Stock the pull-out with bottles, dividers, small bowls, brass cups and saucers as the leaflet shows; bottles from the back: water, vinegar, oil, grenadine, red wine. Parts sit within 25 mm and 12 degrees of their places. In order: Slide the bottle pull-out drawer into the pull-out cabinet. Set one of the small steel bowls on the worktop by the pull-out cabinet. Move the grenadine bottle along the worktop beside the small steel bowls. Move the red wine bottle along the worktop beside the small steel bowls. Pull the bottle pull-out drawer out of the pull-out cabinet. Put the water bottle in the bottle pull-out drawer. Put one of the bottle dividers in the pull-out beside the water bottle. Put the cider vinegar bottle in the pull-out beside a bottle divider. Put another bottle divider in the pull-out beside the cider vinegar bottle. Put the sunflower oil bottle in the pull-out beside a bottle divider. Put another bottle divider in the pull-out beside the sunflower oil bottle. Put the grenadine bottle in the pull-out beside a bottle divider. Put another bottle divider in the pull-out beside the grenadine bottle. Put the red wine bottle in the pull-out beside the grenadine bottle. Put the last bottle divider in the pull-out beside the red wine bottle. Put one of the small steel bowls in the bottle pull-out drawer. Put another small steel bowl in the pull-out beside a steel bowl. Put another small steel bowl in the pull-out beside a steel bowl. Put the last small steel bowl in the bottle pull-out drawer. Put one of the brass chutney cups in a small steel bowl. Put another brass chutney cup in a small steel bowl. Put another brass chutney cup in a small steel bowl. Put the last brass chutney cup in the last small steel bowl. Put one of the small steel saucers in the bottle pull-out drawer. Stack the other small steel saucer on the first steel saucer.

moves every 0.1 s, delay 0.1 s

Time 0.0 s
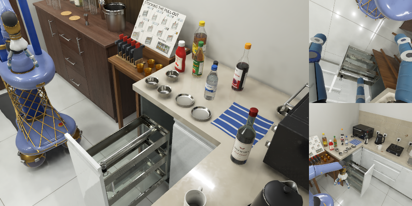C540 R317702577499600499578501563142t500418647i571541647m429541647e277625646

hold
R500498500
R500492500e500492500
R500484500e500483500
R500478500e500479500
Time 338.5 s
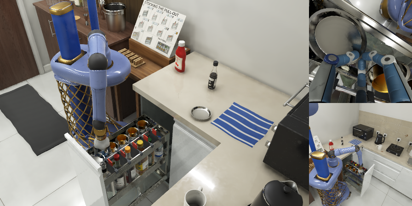C540 R424814504496600497572505569007t500488645i508508644m491509645e431674529

R500480499m499500500
R500471499500499500500t500496501i504501501m496500501
R504463499500496500500t500491501i509503502m491502501
R510460500500494500500t500491501i509503502m491502501
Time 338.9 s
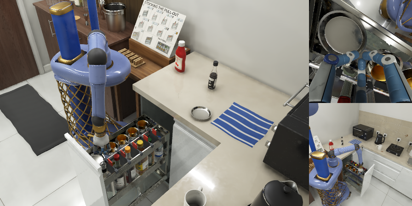C540 R424803504496600496571505570011t500486646i511508645m489509646e432662532

R521462503499492500500
R531466505499490500500
R539470506499489500500i502500500
R544473507499490500500i501500500e532478522
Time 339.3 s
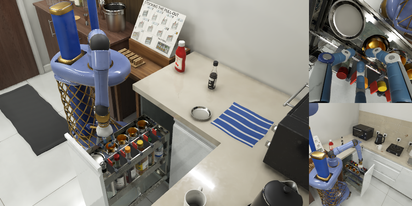C540 R433789504497600494563507577026t500478647i518511647m482511647e437651537

R546474507499490500500e533480524
R547474507499490499500e529482525
R546473507499490499500e526483527
R546473507499490500500e525484528
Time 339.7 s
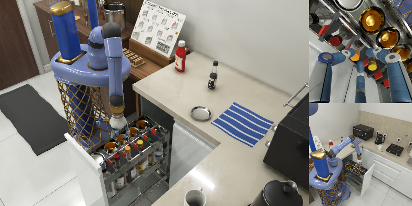C540 R453777507498600491550508586027t500478647i519511647m481511647e450641547

R547474507498490500500
R547474508498490500500
R546474508498489500500
R546474508498488500500
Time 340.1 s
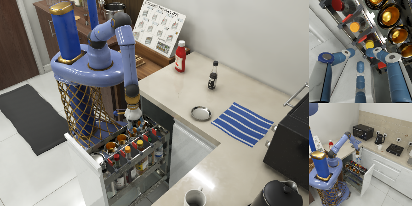C540 R476764511500599488535511593027t500478647i519511647m481511647e463634563

R546475509498487501500
R546475510498486501500
R546475510498486501500
R546475510498486501500
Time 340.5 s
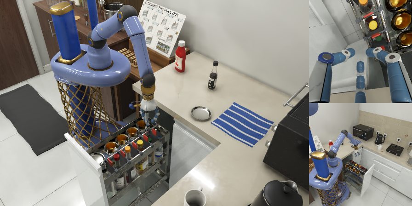C540 R496752514501599485515515598027t500478647i519511647m481511647e468631572

R547476511498486501500
R547477511498487501500e513503517
R547480513498489501500e515506517
R548484515497490500500
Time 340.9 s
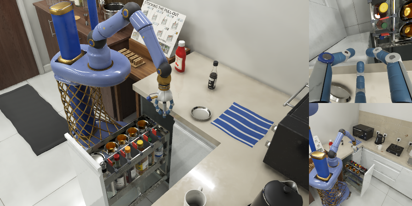C540 R514743518502598483497517598027t500478647i519511647m481511647e472631578

R548488516497492500500
R549491518498494500500
R549492519498495500500
R548493518498496499500
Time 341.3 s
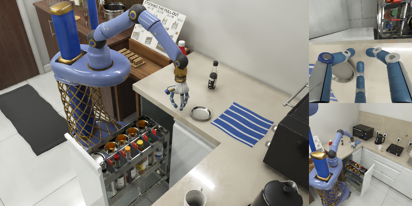C540 R536737525504598480484521597027t500478647i519511647m481511647e480636584

R543496516498496499500
R535501514499496499500
R523505510499498499500
R513506505499499499500
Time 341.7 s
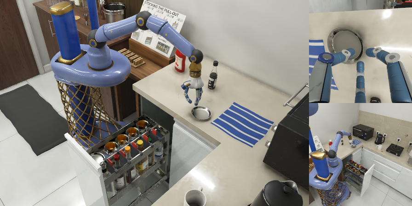C540 R555735532505597477478523595027t500478647i519511647m481511647e487646586

R506504502
hold
hold
hold
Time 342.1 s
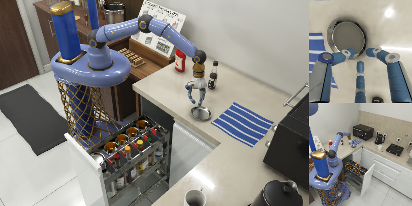C540 R559737533506597477478524594027t500478647i519511647m481511647e489650587

R500503500
R500507501
R500513502
R499517502t500503500i497499500m503499500
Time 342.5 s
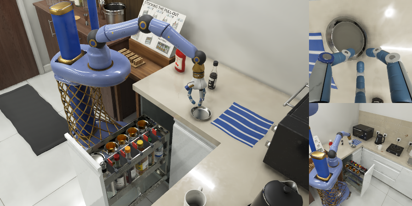C540 R559739533506597477478524594027t500478647i519511647m481511647e489650587

R499516501t500505500i496497500m504498500
R500512500500500500500t500505500i496497500m504497500
R500507500t500505500i495497500m504497500
Rt500505500i496498500m504497500
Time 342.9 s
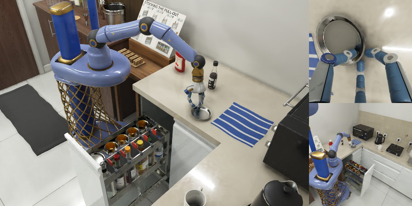C540 R559745534506597477478524594019t500483647i515508646m485509647e491653586

Rt500505500i495499500m504498500
Rt500505500i496499500m504498500
Rt500505500i496499500m504499500
Rt500501499i499500499m501500499
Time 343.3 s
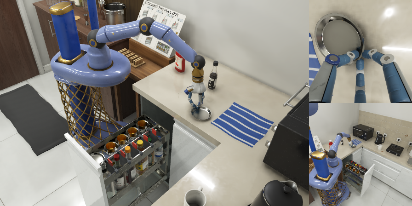C540 R559745534506597477478524594008t500488647i511506646m489506646e491653586

Rt500506496i493496496m507497496
Rt500510494i487493492m513493492
R500501500t500513493i485491491m515491491
R500498500m510491493
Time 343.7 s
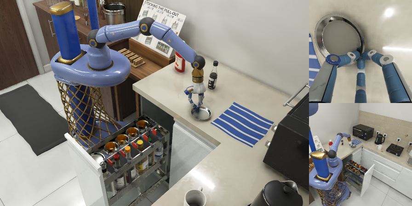C540 R559746534506597477478524594002t500490646i507506645m494506644e491653586

R500493500i488491492
R500486500t500511494m508490493
R500480500i489491492e498492504
R500476500
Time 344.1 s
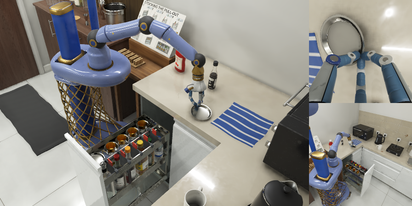C540 R559741534506597476478524594001t500490646i506505645m494505644e490652587

R500475500t500512494i491491493m508492494
R499479500t500508496i496494497m503495498
R499484500
R500492500t500509495m502495498
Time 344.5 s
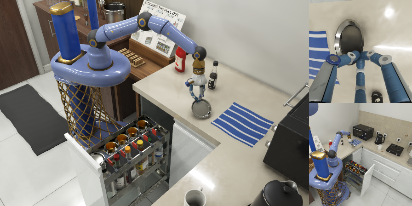C540 R559731534506597477478524594001t500490646i507503644m494504644e488647588

hold
hold
hold
R495498498500501500500
R489496496500502500500t500510495
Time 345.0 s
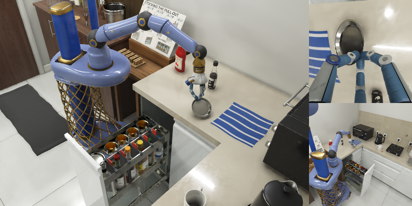C540 R558731534506597477478524595001t500490646i507503644m494503644e488646588

R478494492501504500500t500511494m501495498
R467492488502506499500
R458491485502508499500i496494497m502494498
R452491483502509499500t500512493i495493496m503493498
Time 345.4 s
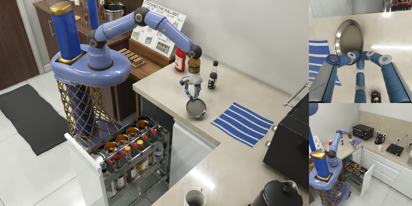C540 R549728530505597478484523596001t500490646i507503644m493503644e483639587

R450492482503509500500t500513493i494492495m504492497
R450493482503510500500t500515492i492491494m505491496
R451500483502511500500e481483496
R452508484502511500500t500514492e485488495
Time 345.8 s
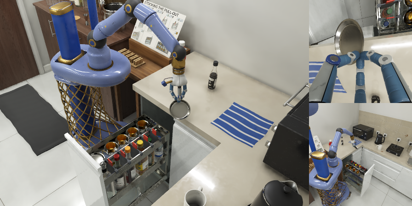C540 R528725523504598481498520598000t500490646i507503644m494503644e472627585

R454517486503512499500e489494491
R455524487503514499500
R456528487503514500500
R456529488503514500500
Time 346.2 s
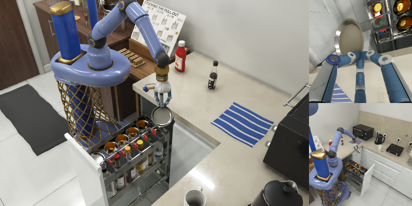C540 R507732517503599484517516597000t500490646i507503644m494503644e467624582

R456530488502514500500
R456529489502514500500i494491495m504491496
R456528490502512499500
R455528490502511500500
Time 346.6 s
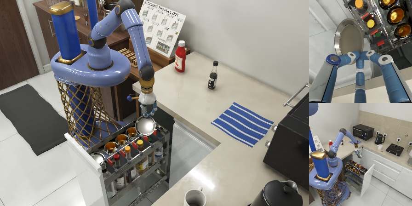C540 R485747512500599488539511591000t500490646i507503644m494503644e462627570

R454527492502510500500
R453526493502509500500
R452526493501509500500m503491496
R452526493501509501500e483513475
